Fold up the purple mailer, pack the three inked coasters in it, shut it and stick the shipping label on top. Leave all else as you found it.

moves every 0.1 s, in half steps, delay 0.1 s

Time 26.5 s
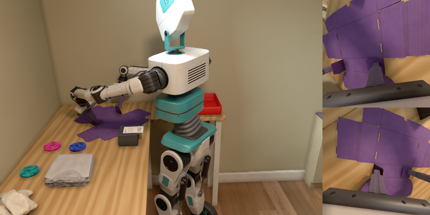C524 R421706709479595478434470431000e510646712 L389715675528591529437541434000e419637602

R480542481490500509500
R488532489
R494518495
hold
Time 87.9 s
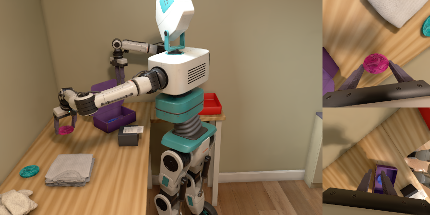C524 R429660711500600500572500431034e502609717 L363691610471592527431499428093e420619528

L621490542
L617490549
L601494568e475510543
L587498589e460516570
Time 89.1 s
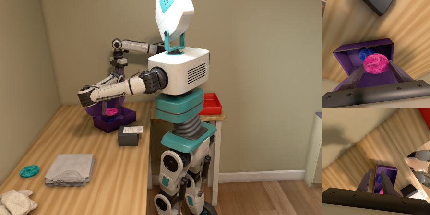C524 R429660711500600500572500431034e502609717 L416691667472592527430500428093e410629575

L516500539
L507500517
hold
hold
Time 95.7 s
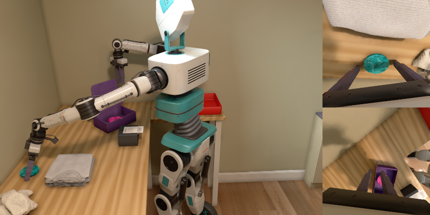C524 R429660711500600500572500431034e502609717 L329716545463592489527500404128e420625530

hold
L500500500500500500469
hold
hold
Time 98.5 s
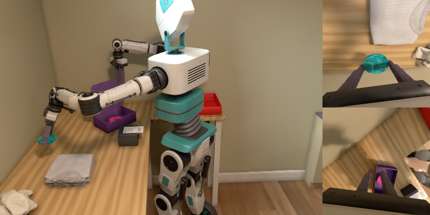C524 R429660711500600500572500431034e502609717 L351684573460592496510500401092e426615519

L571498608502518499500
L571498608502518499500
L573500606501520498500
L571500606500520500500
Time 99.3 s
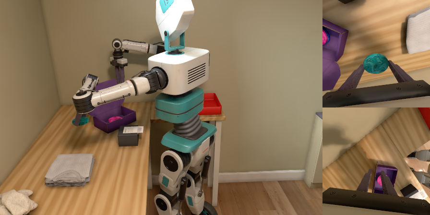C524 R429660711500600500572500431034e502609717 L382683620461592506483499401092e414621541

L570502604499518498500
L571506606499518498500e484514603
L571514606502518499500e492514602
L570520604502518501500e500516600
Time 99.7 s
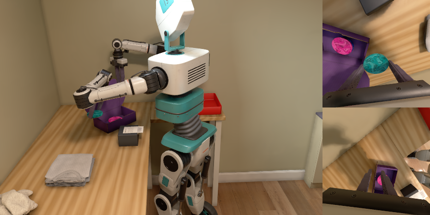C524 R429660711500600500572500431034e502609717 L398684643463592511469499405092e409625562

L570524603502520499500
L569524601502520499500
L558522583502516499500
L543514562502510499500
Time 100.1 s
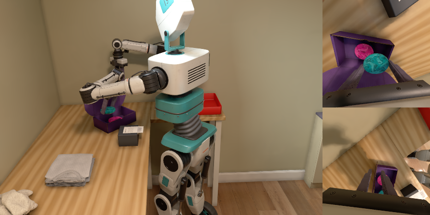C524 R429660711500600500572500431034e502609717 L413689666465592517456500410092e411629584

L523508535500506500500
L508504514
L503500503
hold
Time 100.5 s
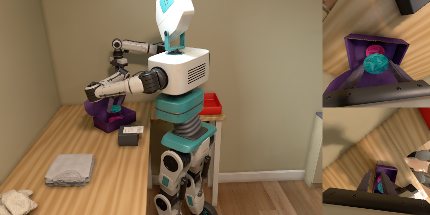C524 R429660711500600500572500431034e502609717 L419691675466592519451500413092e414631593

hold
hold
hold
L499524498
L499550496
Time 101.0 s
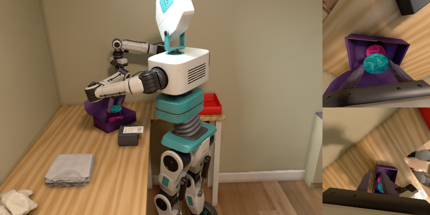C524 R429660711500600500572500431034e502609717 L419692675466592519451500413092e414631593

L499562496e504520493
L499558496
L499544498
L500530500
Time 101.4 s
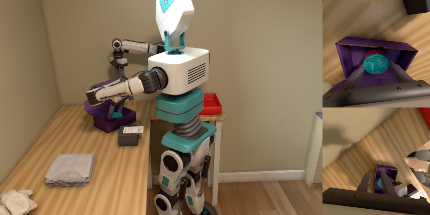C524 R429660711500600500572500431034e502609717 L419705674466592519451500413092e415635592

L500516500
L502508499500500500520
L500504500
hold
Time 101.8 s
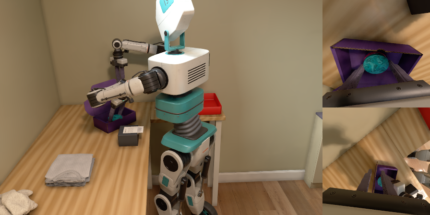C524 R429660711500600500572500431034e502609717 L419708674466592519451500413092e415638592

hold
hold
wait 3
L500498500
L500494500
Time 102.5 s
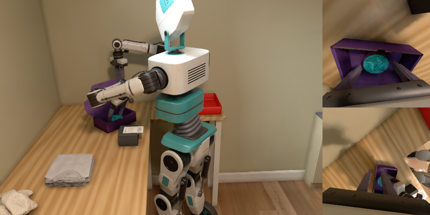C524 R429660711500600500572500431034e502609717 L419708674466592519451500413112e416638592

L499486498
L499462496
L498436492500502500460
L489424484498512499460
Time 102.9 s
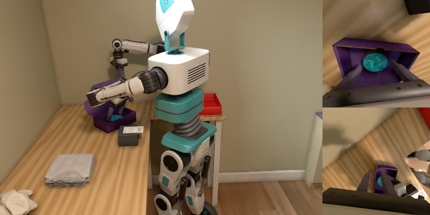C524 R429660711500600500572500431034e502609717 L419704674466592519451500413112e415636591

L481422477493526498460
L472432469489540499500e476444453
L466444462487552498460e479448444
L462448461484558496460
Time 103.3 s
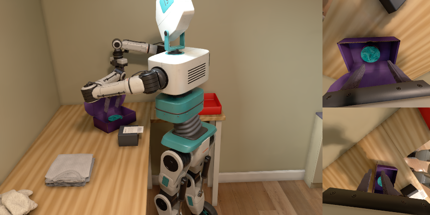C524 R429660711500600500572500431034e502609717 L415688669470593521436497423074e410626584

L462448461484560496500
L461450459484558496500
L461450459485558498500
L462450461485560498500
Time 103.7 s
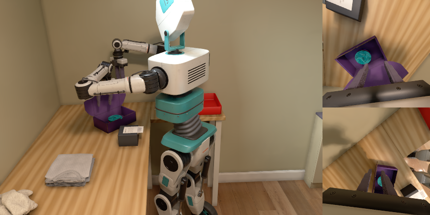C524 R429660711500600500572500431034e502609717 L407676660482596521409492459049e408618572

L461452466485558498500
L458460479485558498500
L458470500485558498500
L459480518483558499500
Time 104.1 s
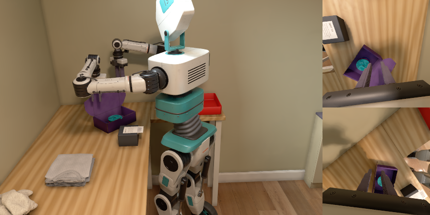C524 R429660711500600500572500431034e502609717 L398666653493598516400492503034e407613569

L459486531483558499500
L458488533485558498500
L456488534487558500500
L463490530489550499500
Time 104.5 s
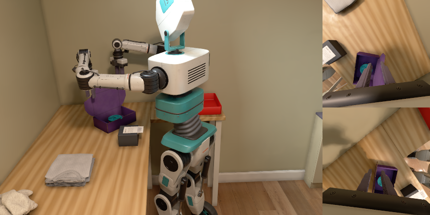C524 R429660711500600500572500430034e502609717 L389662659501600506411498545034e409609584

L471492523492536500500
L482496511494522502500
L491500505
hold
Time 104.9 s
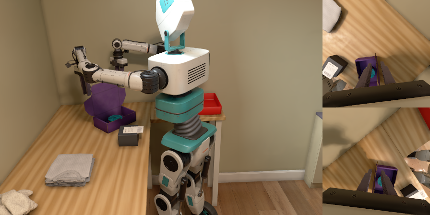C524 R429660711500600500572500431034e502609717 L383660664503600499428503569034e413606597

L498500501501500502500
hold
hold
R499536498 L501536498501500502500e494514487
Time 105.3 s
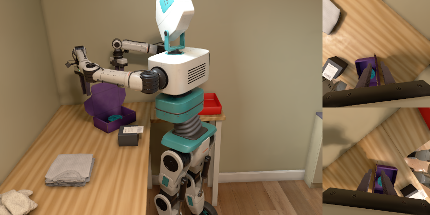C524 R429660711500600500572500431034e502609717 L383660664502600499428502570034e413606598

R499570496500502500500 L501570498503502503500e489528478
R499566498 L501566498
R500540500 L502540499
R502518499 L502518499
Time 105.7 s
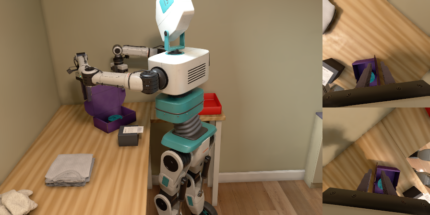C524 R429671710500600500571500430034e503615718 L383671663500600500429500570034e411610594

hold
hold
R500500500500500500466 L500500500500500500466
hold
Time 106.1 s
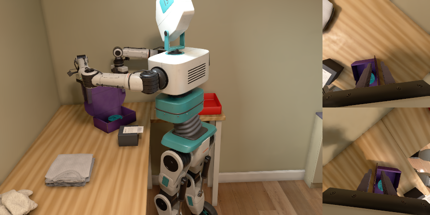C524 R429673710500600500571500430034e503616718 L383673663500600500429500570034e411612594

hold
hold
hold
hold
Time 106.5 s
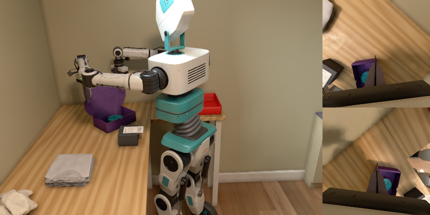C524 R429673710500600500571500430002e503616718 L383673663500600500429500570002e411612594

R500500500500502500500 L498500501500496500500
R501500498500514500500 L502500499500484500500
R505500494500528500500 L505502496500472500500
R504502493500536500500e506498505 L507502496500466500500
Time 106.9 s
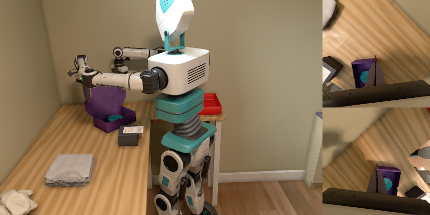C524 R430673710500600499566499425002e503616718 L383673663501600500423501564002e411612594

R504502493500536500500 L507502496500464500500
R504502493500536500500 L507502496500464500500
R502502491500536500500 L507502496500464500500
R502502491500536500500 L508502498500464500500
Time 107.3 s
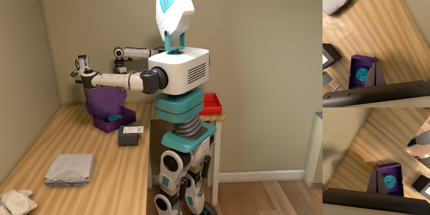C524 R431673708500600500543500410002e504616719 L385673662500600500409500542002e411612592

R502502491500536500500 L508502498500464500500
R502502491500536500500 L508502500500464500500
R500502492500536500500 L508502500500462500500
R500502492500536500500 L508502500500462500500
